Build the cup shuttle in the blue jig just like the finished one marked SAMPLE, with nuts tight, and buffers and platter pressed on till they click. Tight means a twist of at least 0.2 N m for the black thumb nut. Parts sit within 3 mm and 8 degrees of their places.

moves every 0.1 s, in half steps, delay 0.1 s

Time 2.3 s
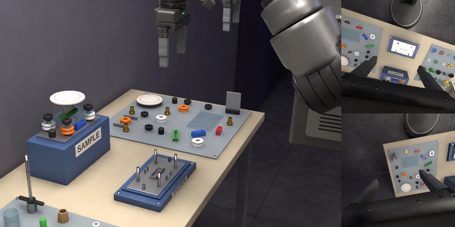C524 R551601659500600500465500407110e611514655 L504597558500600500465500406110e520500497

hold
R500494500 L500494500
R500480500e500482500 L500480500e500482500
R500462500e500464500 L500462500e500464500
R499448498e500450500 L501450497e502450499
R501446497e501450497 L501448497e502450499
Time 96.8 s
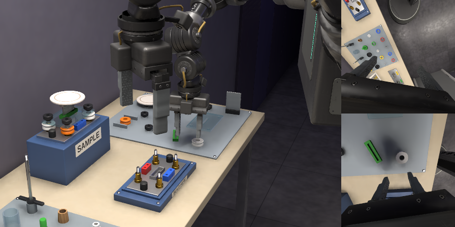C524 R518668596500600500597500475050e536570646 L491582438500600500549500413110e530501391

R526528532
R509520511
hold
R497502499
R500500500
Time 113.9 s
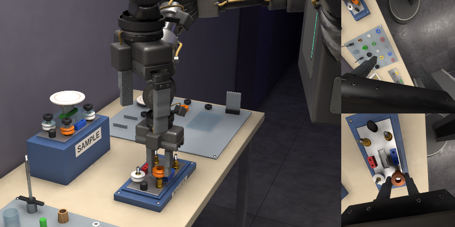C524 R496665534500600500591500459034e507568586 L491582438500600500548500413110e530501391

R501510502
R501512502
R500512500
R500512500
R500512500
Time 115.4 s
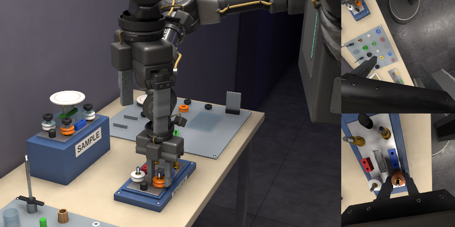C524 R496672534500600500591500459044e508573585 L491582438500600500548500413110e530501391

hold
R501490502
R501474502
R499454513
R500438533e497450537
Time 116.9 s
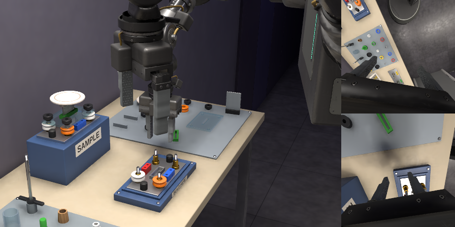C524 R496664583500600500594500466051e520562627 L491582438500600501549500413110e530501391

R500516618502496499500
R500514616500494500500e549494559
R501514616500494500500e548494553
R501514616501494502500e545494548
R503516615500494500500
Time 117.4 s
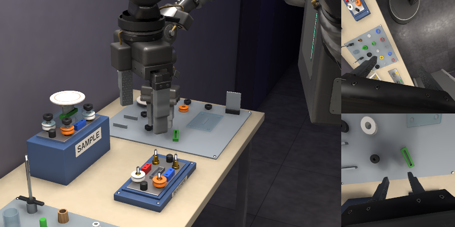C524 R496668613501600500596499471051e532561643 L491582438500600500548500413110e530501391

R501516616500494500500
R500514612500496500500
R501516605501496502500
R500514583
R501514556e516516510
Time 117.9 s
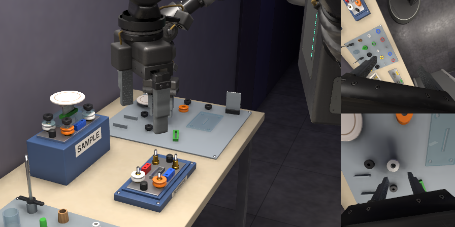C524 R496672642500600499597500475051e542563653 L491582439500600500548500413110e530501391

R499510527e506516504
R500506511502500499500e503514501
Re500506500
hold
hold
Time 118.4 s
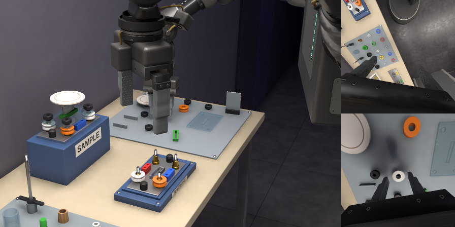C524 R496673646500600500597500476051e543566653 L491582438500600500549500413110e530501391

R500508500
R500516500
R499522498
R499522498
R500518500
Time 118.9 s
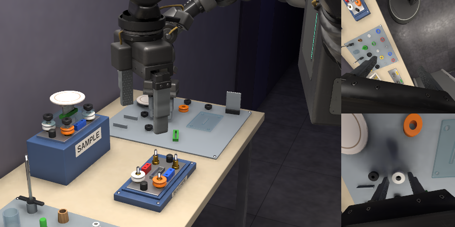C524 R495677646500600500597500475051e542568652 L491582438500600500548500413110e530501391

R500512500
hold
R500500500
hold
R500500500500500500474
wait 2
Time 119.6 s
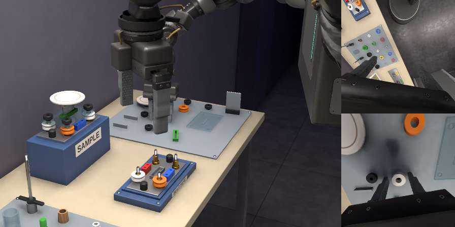C524 R495679646500600500597500475051e542569652 L491582438500600500548500413110e530501391

hold
hold
hold
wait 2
R502488495
R503476483
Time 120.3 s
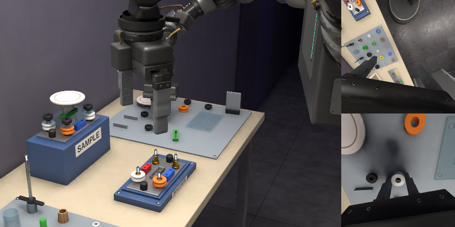C524 R496678645500600500597500475034e542569652 L491582438500600500548500413110e530501391

R506468454
R509470422e492480497
R511474398e487482491
R513478391e477488482
R513480391e472494477
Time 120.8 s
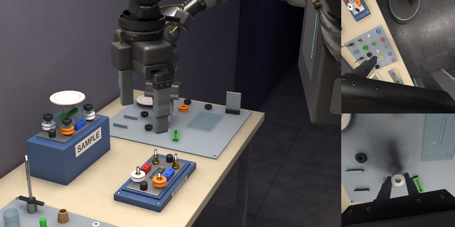C524 R498672629500600500597500475034e541565652 L491582438500600500548500413110e530501391

R513480391e465496470
R513480391e463498466
R512480389e457500458
R514480389e455502452
R513480391e451500445
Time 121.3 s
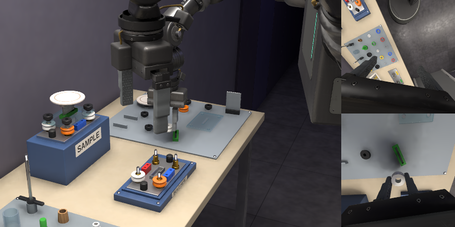C524 R501666599500600500597500475034e531564641 L491582439500600500548500413110e530501391

R514480390e448496438
R513480391
R513480391
R513480391
R513484398
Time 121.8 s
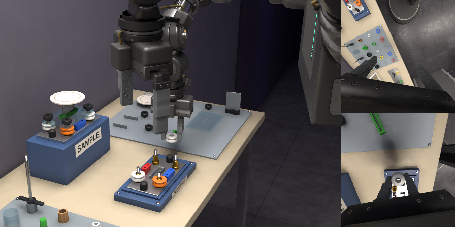C524 R504662575500600500597500475034e520564628 L491582438500600500549500413110e530501391

R513488411
R508496435
R505502463
R502506484
R500506496
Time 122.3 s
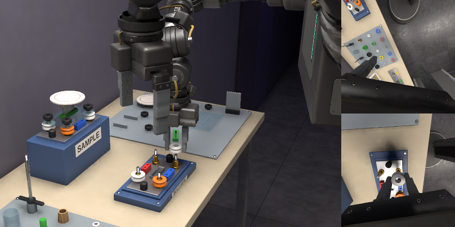C524 R507660558500600500597500475034e513565612 L491582438500600500548500413110e530501391

R500506500
R500506500
hold
hold
hold
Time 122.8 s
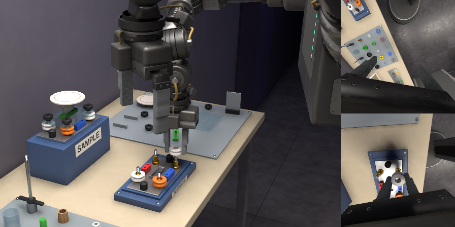C524 R507662557500600500597500475034e513567611 L491582438500600500548500413110e530501391

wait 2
R501500502
R501504502e500498500
R501508502e499498498
R500510500
R500510500
R500512500
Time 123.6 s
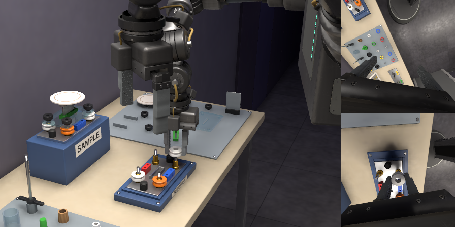C524 R507663558500600500597500475034e513566611 L491582438500600500548500413110e530501391

R500512500
R500512500
R500510500
R500512500
R500512500
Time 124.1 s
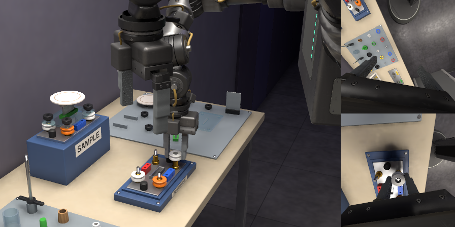C524 R507666557500600500597500475034e513569611 L491582438500600500549500413110e530501391

R503512501
R503512501
R501512502
R500510500
R500510500
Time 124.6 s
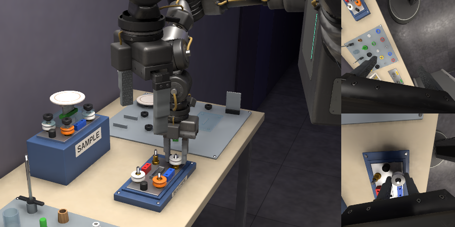C524 R507669558500600500597500475034e513571611 L491582438500600500548500413110e530501391

R500512500
R500512500
hold
hold
R500502500500500500510
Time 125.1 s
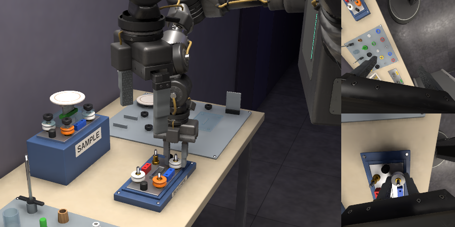C524 R507671558500600500597500475034e513573610 L491582438500600500548500413110e530501391

hold
hold
hold
R500496500
R501484502
R501472506500500500507
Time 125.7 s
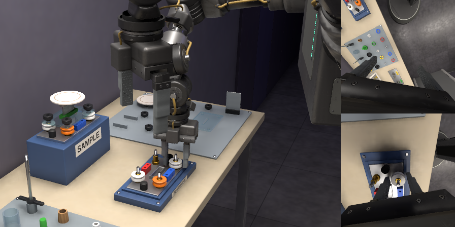C524 R507671557500600500597500475044e513572610 L491582438500600500548500413110e530501391

R503466536
R506468572500502500500
R509482599e540474589
R510496610500504500500e548480592
R510506614500506500500e556488591
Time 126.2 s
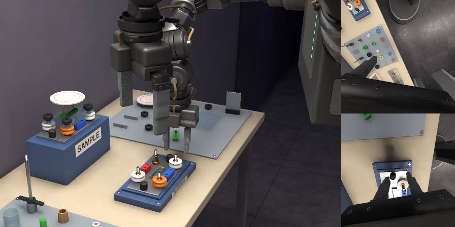C524 R508665569500600500597500474044e518567622 L491582438500600501548500413110e530501391

R511508611500506500500
R510508610500506500500
R511510611500506500500
R509508612500506500500
R511508611500506500500e567490562
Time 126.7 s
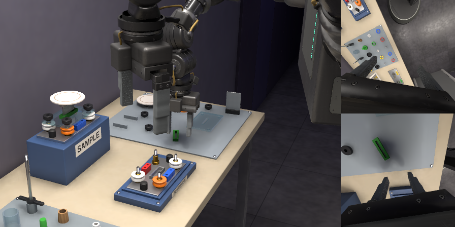C524 R510667600500600500595500469051e537565647 L491582438500600501548500413110e530501391

R511508611500506500500e563488553
R510508610500506500500
R507506609501506502500
R508508610501506502500
R511508611500506500500
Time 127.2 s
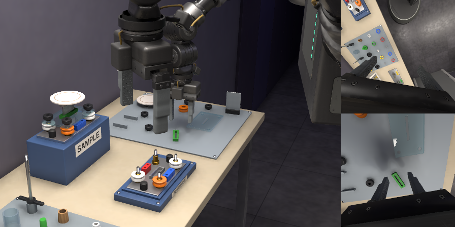C524 R512669625500600500594500465051e549563658 L491582438500600500548500413110e530501391

R511508611500506500500
R509508612502506499500e537494519
R510508610502506499500e525494513
R508508602
R507508589501504502500
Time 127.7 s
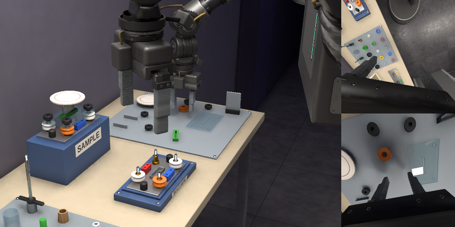C524 R514671654501600500592499460051e560563664 L491582439500600500549500413110e530501391

R506512563
R503510540
R501508517
hold
hold
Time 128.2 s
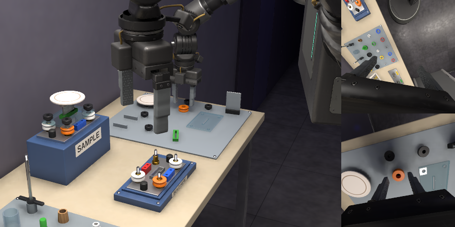C524 R515673668500600500591500459051e562564665 L491582439500600500548500413110e530501391

hold
hold
R502508499
R502516499
R499522498
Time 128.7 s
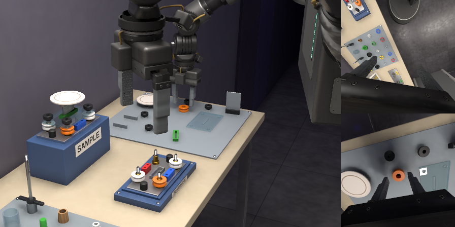C524 R515674668500600500591500459051e562565664 L491582438500600500548500413110e530501391

R499522498
R500518500
R500510500
hold
R502502499
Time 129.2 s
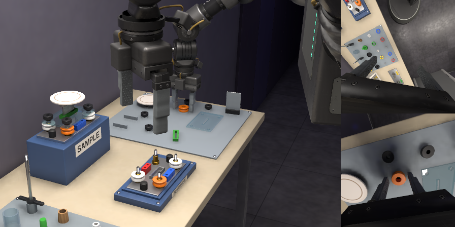C524 R515679668500600500591500459051e561568664 L491582438500600500548500413110e530501391

R500500500500500500474
R500500500
R500500500
hold
hold
hold
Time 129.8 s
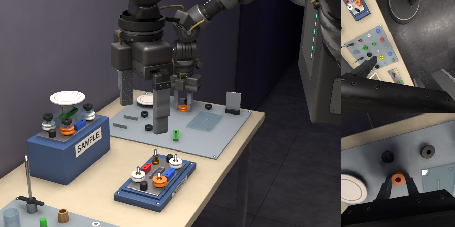C524 R515679668500600500591500459034e561568663 L491582438500600500548500413110e530501391

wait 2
R499488494
R495476480
R488470448
R482472416e480484494
R477476394e470486487
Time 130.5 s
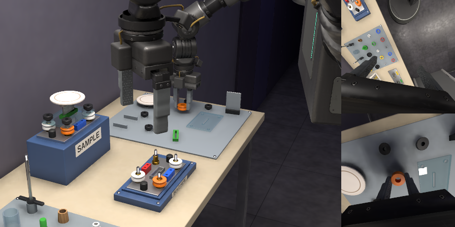C524 R513674659500600500591500459034e560565664 L491582439500600500548500413110e530501391

R475478386e456490480
R473482387
R475482386
R475482386
R476484388
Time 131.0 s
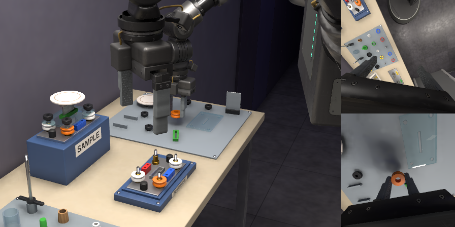C524 R507669630500600500591500459034e549564657 L491582438500600500549500413110e530501391

R476484388
R475482386e432494447
R474482384
R473482387
R475482386
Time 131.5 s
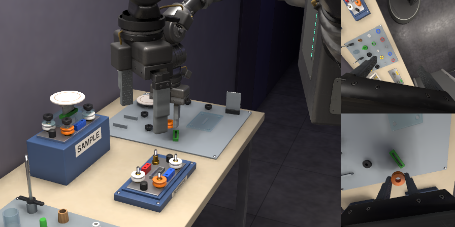C524 R502665605500600500591500459034e536563647 L491582438500600500548500413110e530501391

R476482388
R477482385
R476484388e442498414
R477484394e449496416
R480488406e455492419
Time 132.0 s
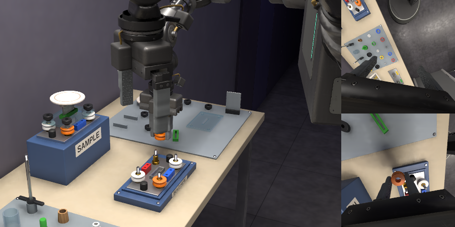C524 R496661576500600500591500459034e520564627 L491582439500600500548500413110e530501391

R486496430e471502441
R492502458e483504462
R496506482e495508485
R499510498e498506495
R499506503e500502500
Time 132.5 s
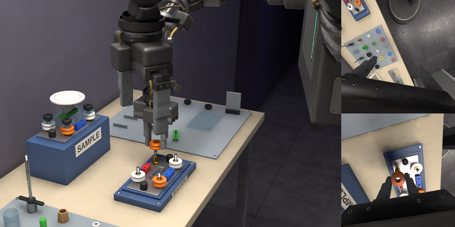C524 R493661563500600500591500459034e513565614 L491582438500600500548500413110e530501391

Re500504500
hold
hold
R500500500
hold
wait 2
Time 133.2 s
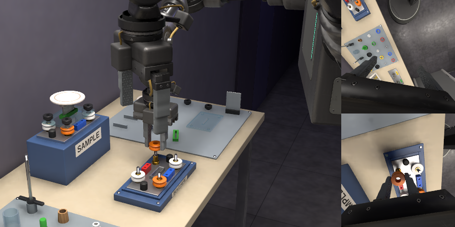C524 R493661564500600500591500459034e513565614 L491582438500600500548500413110e530501391

R500502500
R500506500
R502510499
R502510499
R500512500
R500512500
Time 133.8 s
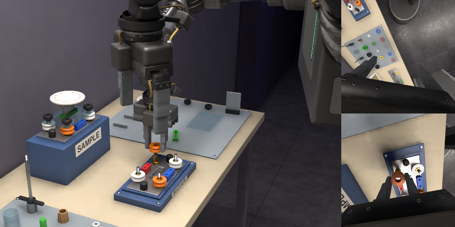C524 R493663563500600500591500459034e513566613 L491582438500600500548500413110e530501391

R500512500
R501510502
R501510502
R501512502
R500512500
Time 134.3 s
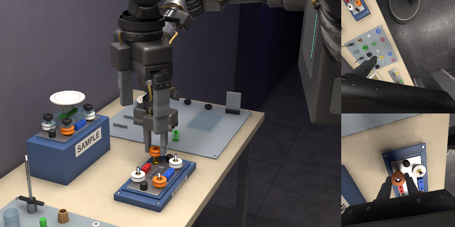C524 R493666564500600500591500459034e514568613 L491582438500600500548500413110e530501391

R500512500
R500512500
R500512500
R500512500
R500512500
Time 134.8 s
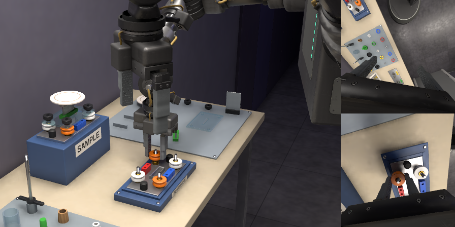C524 R493669564500600500591500459034e514571612 L491582438500600500548500413110e530501391

R502512499
R502508499
hold
hold
R500502500500500500510
hold
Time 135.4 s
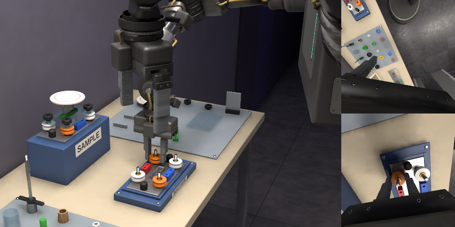C524 R493671563500600500591500459034e514572612 L491582438500600500548500413110e530501391

hold
hold
hold
hold
R501492502
